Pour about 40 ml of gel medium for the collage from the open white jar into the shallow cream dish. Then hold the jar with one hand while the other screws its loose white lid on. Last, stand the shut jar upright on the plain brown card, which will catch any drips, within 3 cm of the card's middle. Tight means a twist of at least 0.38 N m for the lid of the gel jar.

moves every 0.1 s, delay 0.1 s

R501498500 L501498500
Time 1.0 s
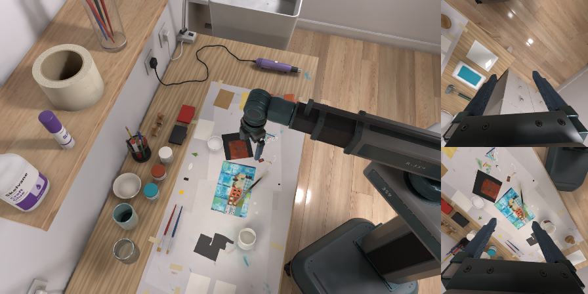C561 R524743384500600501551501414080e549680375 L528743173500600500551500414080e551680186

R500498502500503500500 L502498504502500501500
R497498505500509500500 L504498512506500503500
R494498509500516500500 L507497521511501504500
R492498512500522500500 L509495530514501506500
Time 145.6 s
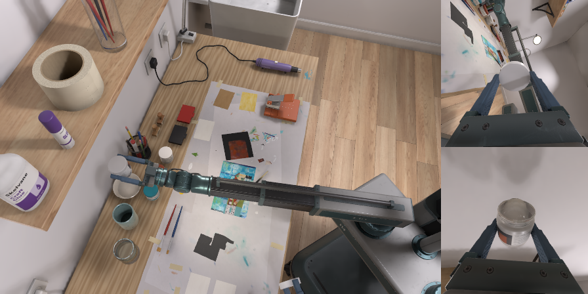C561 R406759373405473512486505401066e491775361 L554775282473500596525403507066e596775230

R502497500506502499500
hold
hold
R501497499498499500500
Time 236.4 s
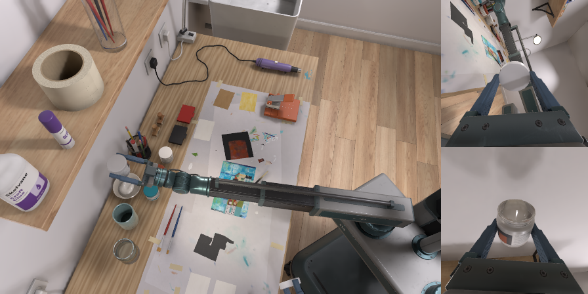C561 R407754372407465512487501401066e491775361 L554775282473500596525403507065e596775230

R503488499500500505500
R495530500498500484500
R500506500500500496500
R509464499502500516500
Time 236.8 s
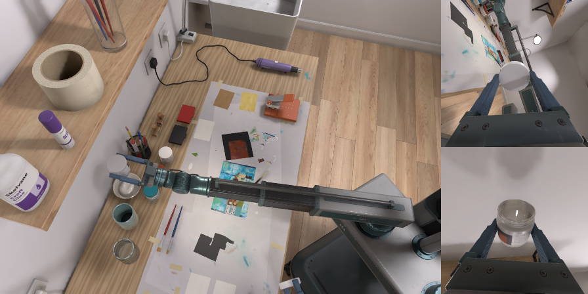C561 R407753372407464512487500401066e491775361 L554775282473500596525403507065e596775230

R503488500500500505500
R495531500498500484500
R500507500500500495500
R508465499502500516500
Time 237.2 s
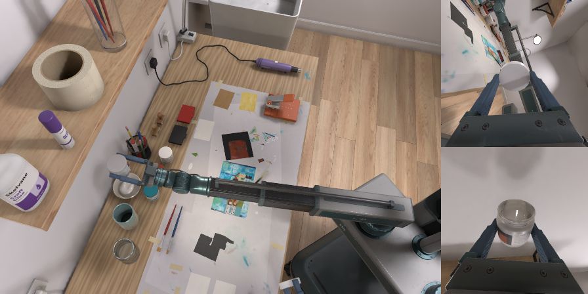C561 R407753372407464512487500401066e491775361 L554775282473500596525403507065e596775230

R503488500500500505500
R495530500498500484500
R500506499500500496500
R508465499502500516500
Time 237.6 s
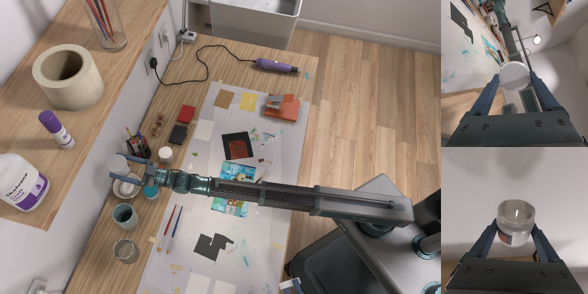C561 R407753372407464512487500401066e491775361 L554775282473500596525403507065e596775230

R503488500501500505500
R495530501498500484500
R500507500499500495500
R509465498502500516500
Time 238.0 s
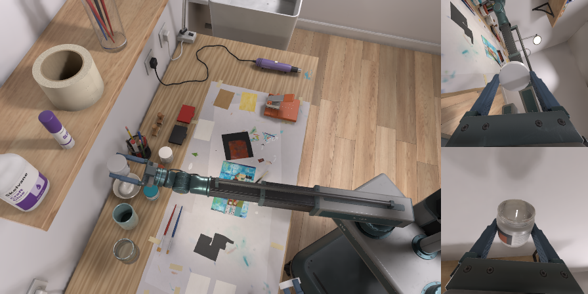C561 R407753372407464512487500401066e491775361 L554775282473500596525403507065e596775230

R503488499501500505500
R495530500498500484500
R500507500499500496500
R509465499502500516500
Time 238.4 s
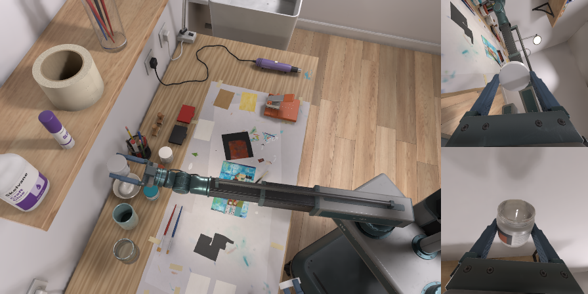C561 R407753372407464512487500401066e491775361 L554775282473500596525403507065e596775230

R503488500501500505500
R495530501498500484500
R500507500499500496500
R508465499502500516500
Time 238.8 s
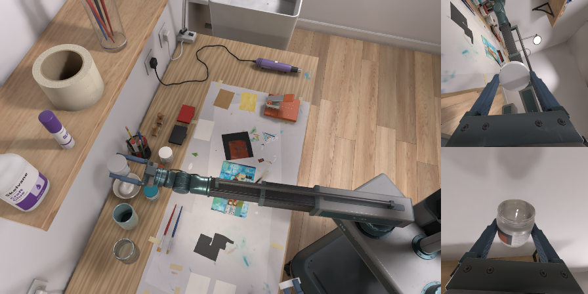C561 R407753372407464512487500401066e491775361 L554775282473500596525403507065e596775230

R503488499501500505500
R495530500498500484500
R500506500500500496500
R508465499502500516500
